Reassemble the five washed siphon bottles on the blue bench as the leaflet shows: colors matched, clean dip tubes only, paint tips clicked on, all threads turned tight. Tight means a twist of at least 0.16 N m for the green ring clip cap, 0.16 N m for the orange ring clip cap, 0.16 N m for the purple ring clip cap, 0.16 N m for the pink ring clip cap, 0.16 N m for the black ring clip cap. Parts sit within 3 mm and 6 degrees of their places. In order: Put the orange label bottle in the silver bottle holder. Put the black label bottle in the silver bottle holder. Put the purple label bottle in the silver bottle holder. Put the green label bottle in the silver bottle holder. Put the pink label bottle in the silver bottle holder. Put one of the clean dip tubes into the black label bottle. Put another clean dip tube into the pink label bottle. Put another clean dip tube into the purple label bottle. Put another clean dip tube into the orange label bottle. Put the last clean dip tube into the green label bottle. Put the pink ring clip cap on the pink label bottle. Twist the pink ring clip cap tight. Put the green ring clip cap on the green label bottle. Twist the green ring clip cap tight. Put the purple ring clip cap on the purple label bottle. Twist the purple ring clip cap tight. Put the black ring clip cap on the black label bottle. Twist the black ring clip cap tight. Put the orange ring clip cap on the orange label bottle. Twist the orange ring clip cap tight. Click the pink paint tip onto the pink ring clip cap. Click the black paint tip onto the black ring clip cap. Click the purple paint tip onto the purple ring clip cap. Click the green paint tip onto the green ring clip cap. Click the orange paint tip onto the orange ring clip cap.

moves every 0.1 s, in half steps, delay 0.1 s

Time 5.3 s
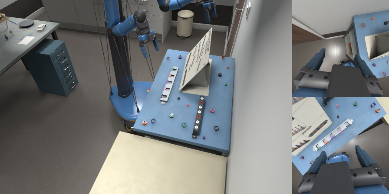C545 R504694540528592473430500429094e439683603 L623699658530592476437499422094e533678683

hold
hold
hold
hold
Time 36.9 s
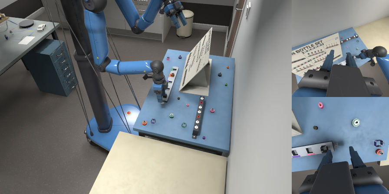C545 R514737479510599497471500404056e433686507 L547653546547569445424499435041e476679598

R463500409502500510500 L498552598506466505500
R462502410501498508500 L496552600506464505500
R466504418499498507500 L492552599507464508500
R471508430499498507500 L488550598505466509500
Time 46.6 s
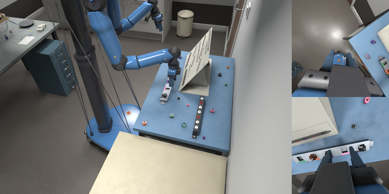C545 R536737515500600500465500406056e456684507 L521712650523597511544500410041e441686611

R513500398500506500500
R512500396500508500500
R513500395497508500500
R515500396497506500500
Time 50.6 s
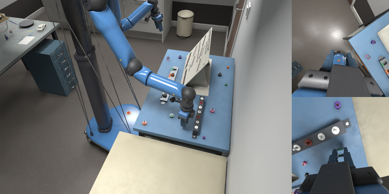C545 R545744440500600500450500414022e477674481 L521712650522597511544500410041e441686611

R500442567500496503500
R499470590500496503500
R499490602500496500500
R498498607500494500500
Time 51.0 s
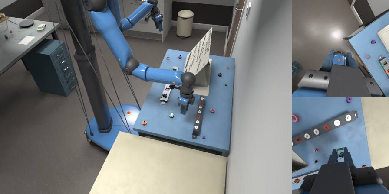C545 R545731454500600500452499412022e473678489 L521712650522597511544500410041e441686611

R498500607502494501500
R500500605503496500500
R500502605503496500500
R501500607500494500500
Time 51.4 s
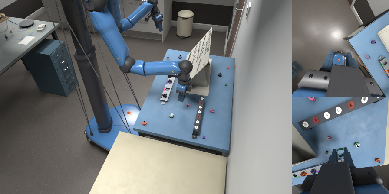C545 R545731478500600500455500411022e468681497 L521712650522597511544500410041e441686611

R501500607500494500500
R500500605503496500500
R500500605503496500500
R498500607502494501500
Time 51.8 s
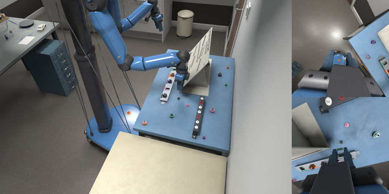C545 R545731501500600500459500409022e465682504 L521712650522597511544500410041e441686611

R498500607500494500500
R500498605500496500500
R501498604503496500500
R501498607503494500500
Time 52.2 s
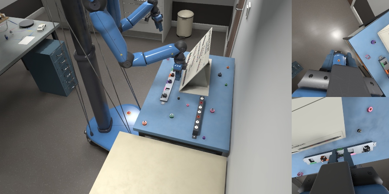C545 R544731528500600499463499407022e467681512 L521712650522597511544500410041e441686611

R500500605500494500500
R500500605500496500500
R500504605503496500500
R501510601503494500500
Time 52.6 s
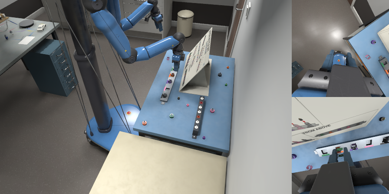C545 R544731548500600499466499406022e471679518 L521712650522597511544500410041e441686611

R500530582
R499546558500498500500
R500546531
R501536511
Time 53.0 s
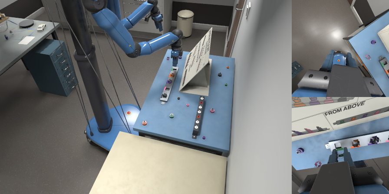C545 R544738567500600499469499405022e476675526 L521712650522597511544500410041e441686611

R500520500
hold
hold
hold
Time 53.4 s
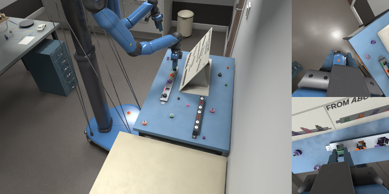C545 R544743568500600500469500405022e476675527 L521712650522597511544500410041e441686611

R500500500
R500502500
R501504498
R501506498
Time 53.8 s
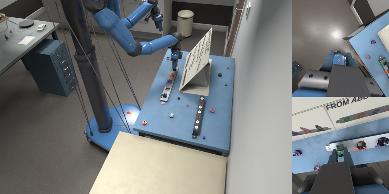C545 R544744568500600500469500405022e476675527 L521712650522597511544500410041e441686611

R500508500
R500510500
R500510500
R500510500501500498500
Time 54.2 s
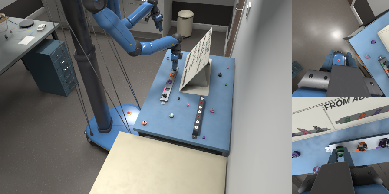C545 R544745568500600500469500405022e477675527 L521712650522597511544500410041e441686611

R500512500
R500512500
R500510500
hold
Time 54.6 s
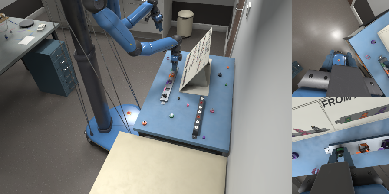C545 R544748568500600500469500405022e477675527 L521712650522597511544500410041e441686611

hold
R500500500500500500512
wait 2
L500500500
hold
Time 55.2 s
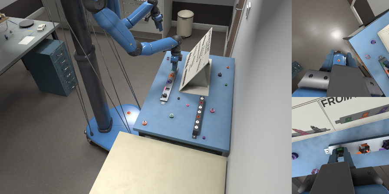C545 R544748568500600500469500405033e477674527 L521712650522597511544500410041e441686611

hold
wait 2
R498478499
R500456500500500500522
R498452509500498500500
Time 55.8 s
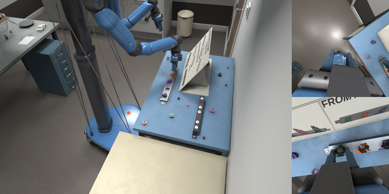C545 R544747568500600500469500405034e477675527 L521712650522597511544500410041e441686611

R494456521500496500500
R487470548500492500500
R480484576499488502500
R474494592499486502500
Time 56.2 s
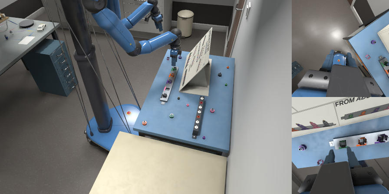C545 R542737576500600500473500404055e477673532 L521712650522597511544500410041e441686611

R473498597500484500500
R474502589500486500500
R477506576500488500500
R484510554503490500500
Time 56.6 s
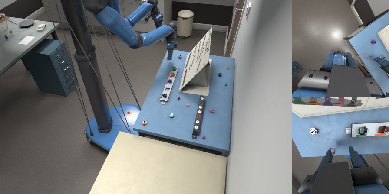C545 R537737594500600499483499401056e478669541 L521712650522597511544500410041e441686611

R491512534503494500500
R496508515
hold
hold
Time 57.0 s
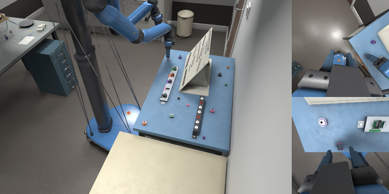C545 R534739603500600500488500401056e480665546 L521712650522597511544500410041e441686611

hold
hold
R501522498500504500500
R501544498500506500500
R501546498500504500500
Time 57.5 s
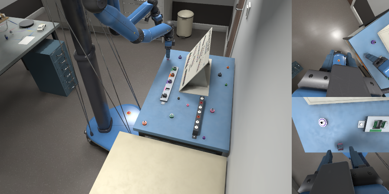C545 R534741603500600500487500401056e480664547 L521712650522597511544500410041e441686611

R502536501
R500520500
hold
hold
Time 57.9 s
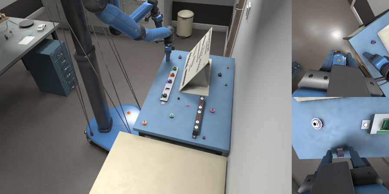C545 R535750603500600500485500401056e483661549 L521712650522597511544500410041e441686611

R498498499500500500460
R500500500500500500460
R500500500500500500460
R500498500500500500460
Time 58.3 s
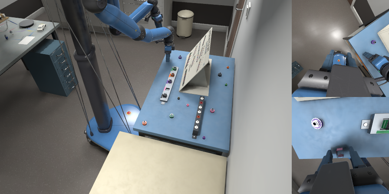C545 R534750602500600500485500401048e483661549 L521712650522597511544500410041e441686611

R500500500500500500466
hold
hold
hold
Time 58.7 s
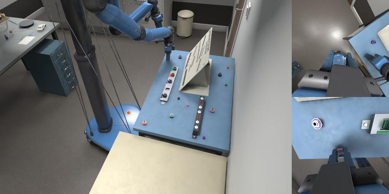C545 R535749602500600500485500401022e483661549 L521712650522597511544500410041e441686611

hold
hold
R498480496
R494462485
R486464457500502500500
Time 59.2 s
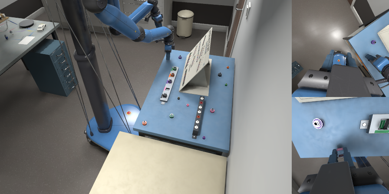C545 R534745601500600500485500401022e480665546 L521712650522597511544500410041e441686611

R475474429500504500500
R469486411499506502500
R466496405499506502500
R467500404499506502500
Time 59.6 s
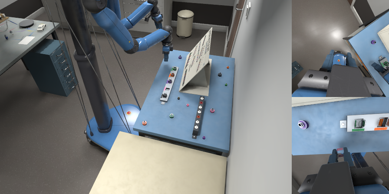C545 R529741586500600501482501402022e471675534 L521712650522597511544500410041e441686611

R468500402
R473500403498504499500
R476500403498506499500
R481500400499506502500
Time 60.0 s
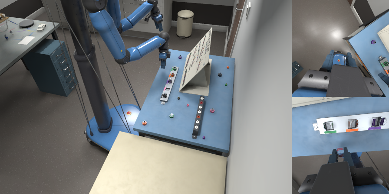C545 R522741562500600501478501403022e456683516 L521712650522597511544500410041e441686611

R488500400499506502500
R498500401498506499500
R505500401498506499500
R514498403499506502500
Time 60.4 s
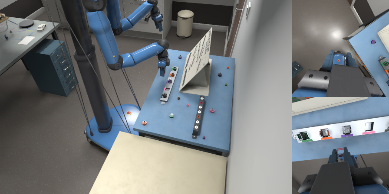C545 R521741543500600501474501403022e449685510 L521712650523597511544500410041e441686611

R523500405
R524502414498504499500
R521504427498504499500
R516508449
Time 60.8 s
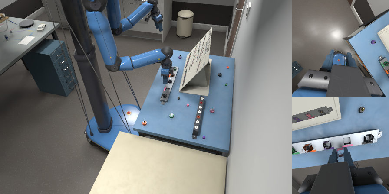C545 R526741521500600501470501404022e447685506 L521712650522597511544500410041e441686611

R512512469498502499500
R504508485
R501502496
R500500500
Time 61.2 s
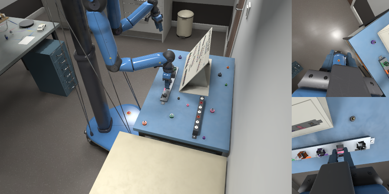C545 R527743517500600500470500405022e448685506 L521712650522597511544500410041e441686611

hold
hold
R500502500
R500504500
R500506500
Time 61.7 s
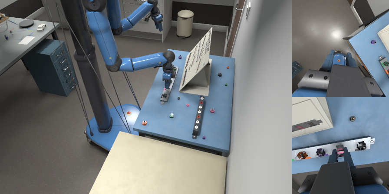C545 R527744517500600500470500405022e448685506 L521712650522597511544500410041e441686611

R500508500
R500510500
R500512500
R500510500
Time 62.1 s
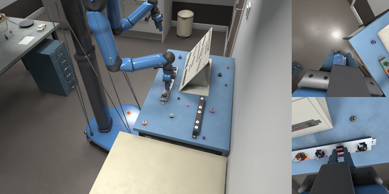C545 R527746517500600500470500405022e448685506 L521712650522597511544500410041e441686611

R500510500
R500510500
R500510500
hold
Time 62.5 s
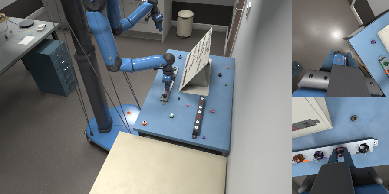C545 R527748517500600500470500405022e448685506 L521712650522597511544500410041e441686611

hold
hold
R500502500500500500512
hold
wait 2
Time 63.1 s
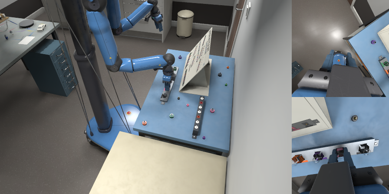C545 R527748517500600500470500405022e448685506 L521712650523597511544500410041e441686611

hold
hold
R499476502
R500456500499500502496
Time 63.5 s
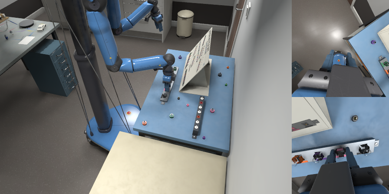C545 R527747517500600500470500405034e448685506 L521712650522597511544500410041e441686611

R503452493499502502500
R508456481500506500500
R517468454500512500500
R528480427500520500500
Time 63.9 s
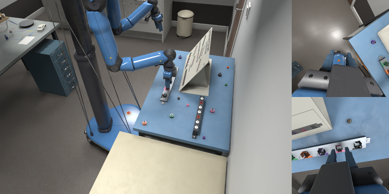C545 R529738514500600500466500406030e449685506 L521712650523597511544500410041e441686611

R535488410500524500500
R536494405500524500500
R536494405500524500500
R536494405499524502500
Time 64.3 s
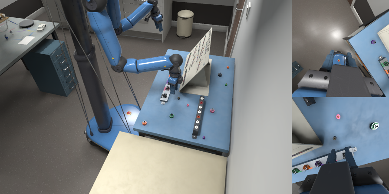C545 R536736494500600501450501413030e456684503 L521712650523597511544500410041e441686611

R536494405499526502500
R536494405498526499500
R537494404498524499500
R537494404498524499500
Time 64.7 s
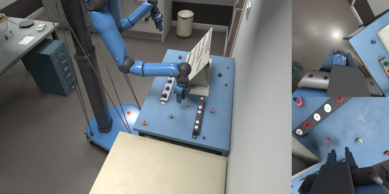C545 R544735473500600501434500425030e467681497 L521712650523597511544500410041e441686611

R536494405498526499500
R536494405499526502500
R536494405499524502500
R536494408498524499500
